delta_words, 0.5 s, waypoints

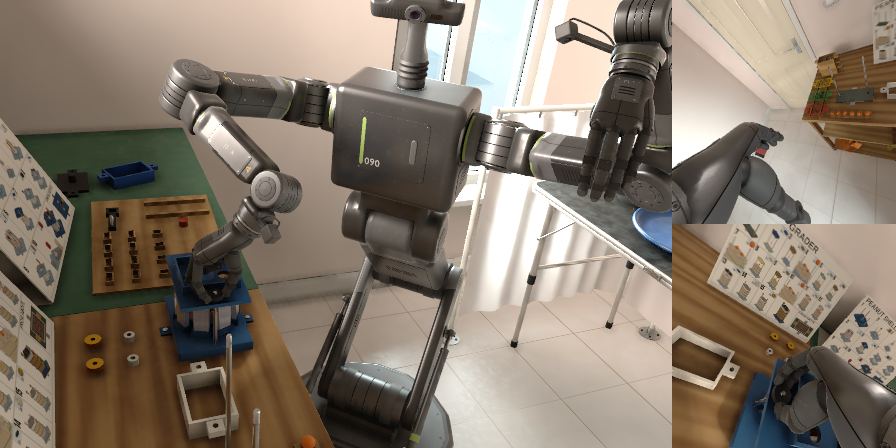R -160 683 978, 0 100 0, -98 0 -19, 19, tips 9 29 123, 25 61 124, 6 65 126, -10 42 57, -22 41 52. L 389 339 838, 0 100 0, 40 0 91, 96, tips 15 12 123, 21 -106 124, 4 -106 125, -13 -107 122, -28 -104 102. Base. Camera 816, 4 47 88, 100 -8 0

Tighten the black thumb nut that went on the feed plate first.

R left 2 away 2 tipaway 0 open 8t500494500i500506500m500506500r501499501l501499501 L away 1 B500500500
